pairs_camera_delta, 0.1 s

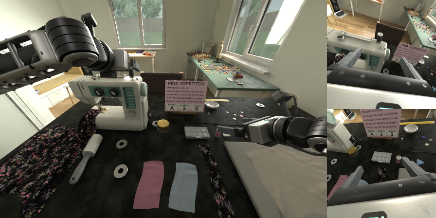R 257 58 397, -27 4 96, 94 -19 27, 110. L -155 -150 401, 1 -17 99, 100 1 -1, 110. Base. Head 6 34. Camera 478, 0 -82 -57

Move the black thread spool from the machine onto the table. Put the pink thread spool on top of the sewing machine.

R: position x=-1 y=-1 z=-1 | L: position x=+0 y=+0 z=-1 | base forward=+36 left=+1 turn_left=+2.2 | head pan=+0.0 tilt=-0.1
